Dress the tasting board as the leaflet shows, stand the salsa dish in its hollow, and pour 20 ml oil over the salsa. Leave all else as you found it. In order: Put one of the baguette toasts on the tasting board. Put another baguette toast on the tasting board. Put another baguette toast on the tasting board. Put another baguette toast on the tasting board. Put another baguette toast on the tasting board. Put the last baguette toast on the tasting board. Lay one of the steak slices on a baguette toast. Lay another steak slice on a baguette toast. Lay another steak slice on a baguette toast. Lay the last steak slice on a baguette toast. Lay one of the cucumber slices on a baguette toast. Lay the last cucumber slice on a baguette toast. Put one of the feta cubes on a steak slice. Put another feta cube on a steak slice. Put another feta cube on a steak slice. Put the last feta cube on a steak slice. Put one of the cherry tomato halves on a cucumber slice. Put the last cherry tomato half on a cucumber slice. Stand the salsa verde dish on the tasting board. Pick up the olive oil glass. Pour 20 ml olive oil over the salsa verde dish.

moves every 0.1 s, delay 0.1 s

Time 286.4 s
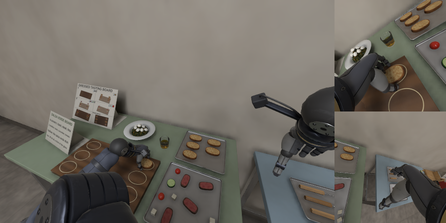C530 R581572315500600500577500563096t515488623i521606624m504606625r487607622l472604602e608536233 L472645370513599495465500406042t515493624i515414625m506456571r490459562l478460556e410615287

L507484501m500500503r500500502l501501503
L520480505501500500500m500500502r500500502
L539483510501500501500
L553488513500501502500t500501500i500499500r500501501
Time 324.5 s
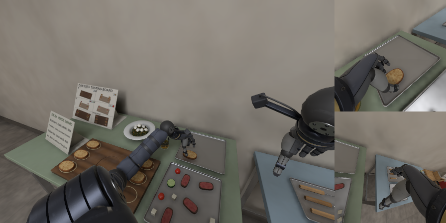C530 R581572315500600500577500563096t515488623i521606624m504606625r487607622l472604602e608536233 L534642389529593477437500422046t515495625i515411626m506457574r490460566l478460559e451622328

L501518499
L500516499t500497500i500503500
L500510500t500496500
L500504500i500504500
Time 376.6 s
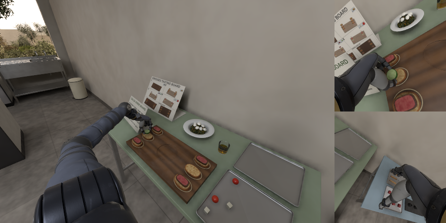C530 R630576252500600500577500563096t515488623i521606624m504606625r487607622l472604602e617551159 L468637424510599491430500428021t515478624i515429625m507455564r490458557l478459551e421589338

L501515500
L500511500t500496499i501504499
Lt500501500i500501500
Lt500502500i500498500
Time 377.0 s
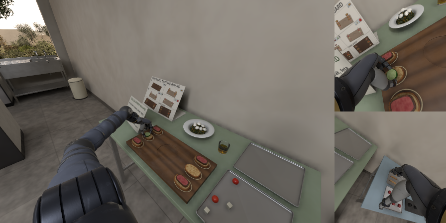C530 R630576252500600500577500563096t515488623i521606624m504606625r487607622l472604602e617551159 L468642424510599491430500428021t515478624i515429625m507455564r490458557l478459551e422591337

Lt500502500i500497500
Lt500503500i500496500
Lt500506500i500494500m500501503r500500502l500500502
Lt500505500m500501505r500500504l500501504
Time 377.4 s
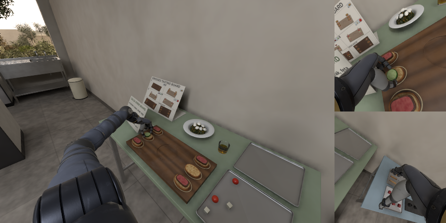C530 R630576252500600500577500563096t515488623i521606624m504606625r487607622l472604602e617551159 L468642424510599491430500428026t515482624i515425625m507455564r490458557l478459551e422591338

Lm500501507r500501503l500501503
Lm500500506r501503504l501502503
L502493497m500500505r500502504l501501503
L505483493500501500500r500501503l501501503
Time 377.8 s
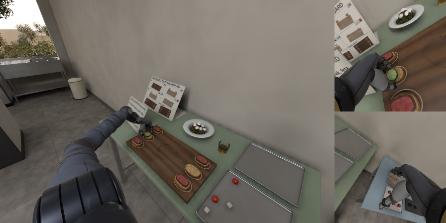C530 R630577252500600500577500563096t515488623i521606624m504606625r487607622l472604602e617551159 L469641424510599491430500428032t515486624i515421625m507456572r490461562l478461556e422591337

L513479481500504500500r500500502
L525483464499508500500r500500502l500500502
L533489452499510500500t500501500i500498500m500500501e485505484
L536494449500512499500e488507484
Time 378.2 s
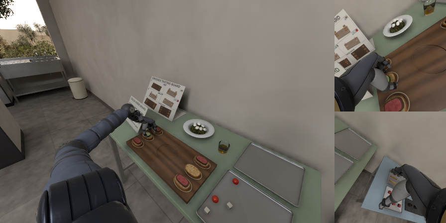C530 R630576252500600500577500563096t515488623i521606624m504606625r487607622l472604602e617551159 L477634413509599490425500434032t515486624i515421625m507456574r490461565l479461559e418590334

L536498448500513499500r500499501
L537499448499514500500
L537500448499515500500
L537500448499516499500
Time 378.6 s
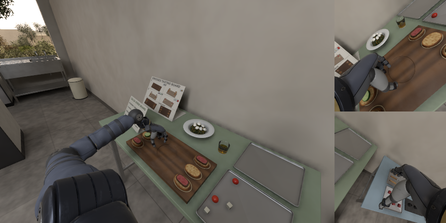C530 R630576252500600500577500563096t515488623i521606624m504606625r487607622l472604602e617551159 L493633390506599489413500451033t514486624i515420625m507456574r490460566l478461559e414593328

L537501447499517499500e502499503
L538500448499517500500
L538500448499517500500
L538499448500517499500
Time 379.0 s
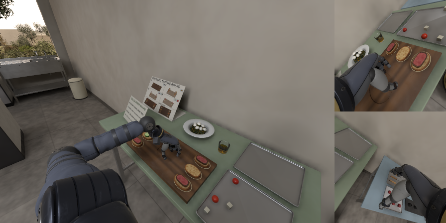C530 R630576252500600500577500563096t515488623i521606624m504606625r487607622l472604602e617551159 L509633367503599487403499474033t514487624i515420625m507456574r490460566l478461559e414593329

L537500448500517499500
L537500448499517499500
L538499448499516499500e531517515
L538499448499516499500e539532509
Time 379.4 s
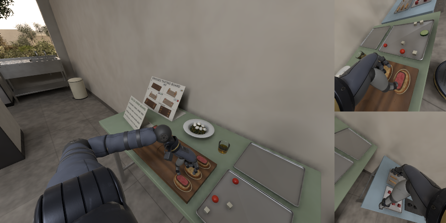C530 R630576252500600500577500563096t515488623i521606624m504606625r487607622l472604602e617551159 L527633341499599486400500502033t514487624i515420625m507456574r490460566l478461559e425594338

L538500448500516499500e546537505
L538501448500516499500
L537503448500515500500
L537505448500514500500
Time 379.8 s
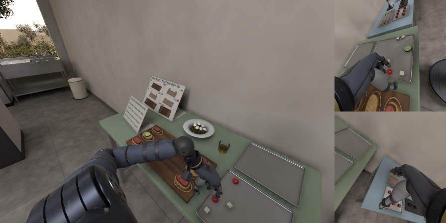C530 R630576252500600500577500563096t515488623i521606624m504606625r487607622l472604602e617551159 L542633320497599487403500524033t514487624i515420625m507456574r490460566l478461559e441606340

L536508449499513499500
L535513450499512499500
L530515457500510500500
L523513467500507500500
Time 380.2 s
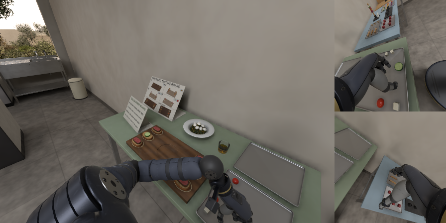C530 R630576252500600500577500563096t515488623i521606624m504606625r487607622l472604602e617551159 L557638298494599487409500542033t514487624i515420625m507456574r490460566l478461559e465618336

L514509480500504499500
L505504492
hold
hold
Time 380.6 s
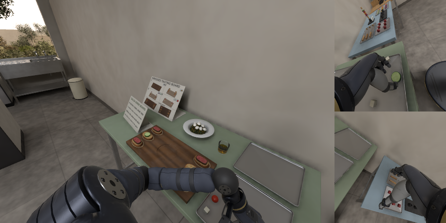C530 R630576252500600500577500563096t515488623i521606624m504606625r487607622l472604602e617551159 L562641291493599488412500547033t514487624i515420625m507456574r490460566l478461559e474621332

hold
hold
L499508500
L498517501
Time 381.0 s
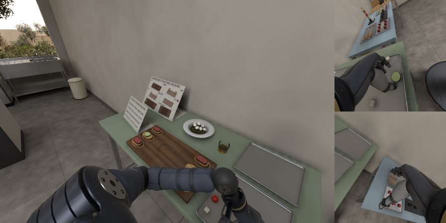C530 R630576252500600500577500563096t515488623i521606624m504606625r487607622l472604602e617551159 L562641291494599488412500547033t514487624i515420625m507456574r490460566l478461559e474621332

L499519501
L499517500t500495500i500504500
L499511499i500505500
L500504500t500495500i500505500
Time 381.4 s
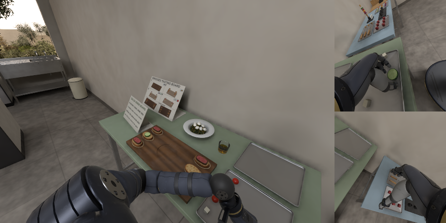C530 R630576252500600500577500563096t515488623i521606624m504606625r487607622l472604602e617551159 L562649291494599487412500547029t515483624i515423625m507456574r490460566l478461559e471623330

Lt500496500i500505500
L500500500t500496500i500505500
Lt500496500i500505500
Lt500496500i500505500
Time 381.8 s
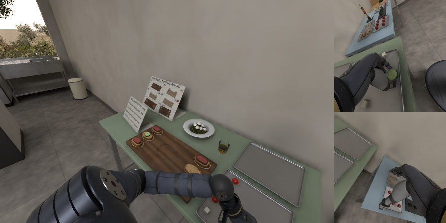C530 R630576252500600500577500563096t515488623i521606624m504606625r487607622l472604602e617551159 L562650291494599488412500547022t515479625i515428626m507456574r490460566l478461559e471623330

L500498500t501498499i501503499
L499487501t501494499i501507499m500500497r500500498l501500498e504499501
L498475505t501492498i501508498r500500497e505495505
L492469520m500500497l501499497
L484471538500501501500t500492499m500500497r500500497
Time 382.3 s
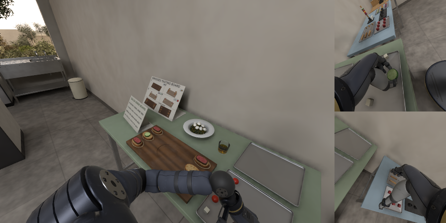C530 R630576252500600500577500563096t515488623i521606624m504606625r487607622l472604602e617551159 L561642293494599488412501547021t515479624i515429625m507456572r490460564l479461557e471621333

L479480551i501507499m500500497r500500497l500500498
L476490556m500500497r500500497l500500498
L476496557500501500500m500500497r500500497l500500498
L476499557
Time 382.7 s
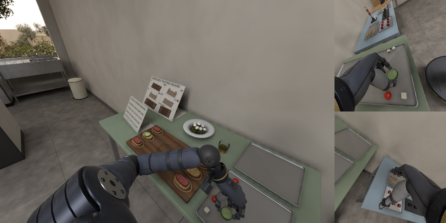C530 R630576252500600500577500563096t515488623i521606624m504606625r487607622l472604602e617551159 L552635315493599488412500548020t515478624i515429625m507456568r490460561l479460555e458610341

L477500557500501500500m500500497r500499497l500499498
L477500557e481485506
L476501557500501501500
L477501554m500499498r500499499l500499499
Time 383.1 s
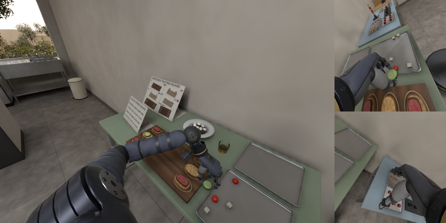C530 R630576252500600500577500563096t515488623i521606624m504606625r487607622l472604602e617551159 L542635338494599488413501549020t515478624i515429625m507456565r490459558l478459553e450605344

L482500544500501500500
L487500531
L493500516
hold
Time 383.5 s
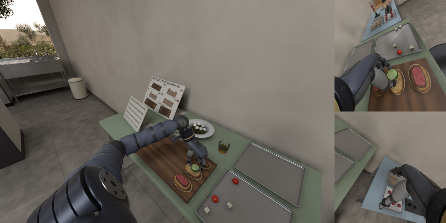C530 R630576252500600500577500563096t515488623i521606624m504606625r487607622l472604602e617551159 L534635358494599487413501550021t515478624i515429625m507455563r490458557l478458552e447600346

hold
hold
hold
L500507500
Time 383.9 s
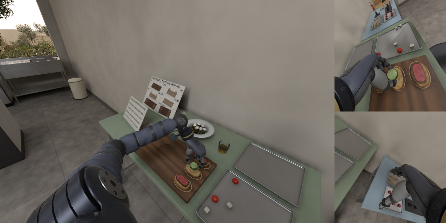C530 R630576252500600500577500563096t515488623i521606624m504606625r487607622l472604602e617551159 L534635358493599488413500550021t515478624i515429625m507455563r490458557l478458552e447600346

L500515500
L500516500
L500513500t501494499i500506499r500499500
L500507500t500498500i500502500
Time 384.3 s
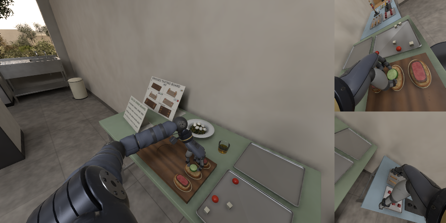C530 R630576252500600500577500563096t515488623i521606624m504606625r487607622l472604602e617551159 L534639359493599488413500550021t515478624i515429625m507455563r490458557l478458552e448601345

Lt500501500i500499500r500501500
Lt500502500i501498500r500501500
Lt500503500i500497500
Lt500504500i500496500
